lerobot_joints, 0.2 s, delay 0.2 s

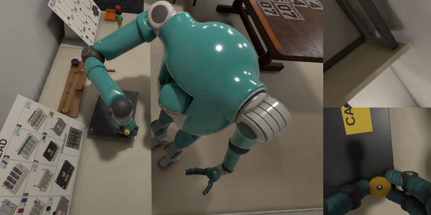R joints 66 33 -65 119 -117 100 134, 319 -36 822, 0 0 -100, -76 66 0, 15, tips 0 -16 144, 12 17 146, -12 16 146. L joints -11 4 36 25 -42 103 -107, 102 322 610, 97 -19 14, 7 81 58, 126, tips 0 75 145, 12 -74 147, -12 -74 147. Torso joints 469. Base. Camera 398 233 1544, -35 -36 -86, -84 53 12
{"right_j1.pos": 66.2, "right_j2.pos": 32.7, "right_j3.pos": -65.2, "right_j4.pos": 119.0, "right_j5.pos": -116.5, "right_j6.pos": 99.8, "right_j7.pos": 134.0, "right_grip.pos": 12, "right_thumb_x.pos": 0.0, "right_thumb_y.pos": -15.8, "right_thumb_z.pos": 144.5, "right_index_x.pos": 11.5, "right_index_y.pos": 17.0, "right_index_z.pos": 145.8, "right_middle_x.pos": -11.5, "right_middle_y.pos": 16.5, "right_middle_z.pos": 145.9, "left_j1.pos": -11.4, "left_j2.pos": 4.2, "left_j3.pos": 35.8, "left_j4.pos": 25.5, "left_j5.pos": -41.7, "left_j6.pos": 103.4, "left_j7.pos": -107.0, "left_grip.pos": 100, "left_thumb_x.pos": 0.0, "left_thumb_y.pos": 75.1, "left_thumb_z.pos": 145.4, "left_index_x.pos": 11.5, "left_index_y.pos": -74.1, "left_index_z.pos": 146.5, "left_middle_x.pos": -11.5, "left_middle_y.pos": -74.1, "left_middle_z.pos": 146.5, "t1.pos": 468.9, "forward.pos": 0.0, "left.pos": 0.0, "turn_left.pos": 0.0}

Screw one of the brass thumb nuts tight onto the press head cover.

{"right_j1.pos": 64.1, "right_j2.pos": 31.7, "right_j3.pos": -63.6, "right_j4.pos": 119.1, "right_j5.pos": -117.9, "right_j6.pos": 101.8, "right_j7.pos": 150.5, "right_grip.pos": 0, "right_thumb_x.pos": 0.0, "right_thumb_y.pos": 9.3, "right_thumb_z.pos": 131.4, "right_index_x.pos": 11.5, "right_index_y.pos": -0.9, "right_index_z.pos": 138.7, "right_middle_x.pos": -11.5, "right_middle_y.pos": -5.7, "right_middle_z.pos": 136.9, "left_j1.pos": -11.2, "left_j2.pos": 4.4, "left_j3.pos": 35.8, "left_j4.pos": 24.7, "left_j5.pos": -41.8, "left_j6.pos": 103.6, "left_j7.pos": -107.2, "left_grip.pos": 100, "left_thumb_x.pos": 0.0, "left_thumb_y.pos": 75.1, "left_thumb_z.pos": 145.4, "left_index_x.pos": 11.5, "left_index_y.pos": -74.1, "left_index_z.pos": 146.5, "left_middle_x.pos": -11.5, "left_middle_y.pos": -74.1, "left_middle_z.pos": 146.5, "t1.pos": 469.5, "forward.pos": 0.0, "left.pos": 0.1, "turn_left.pos": 0.0}
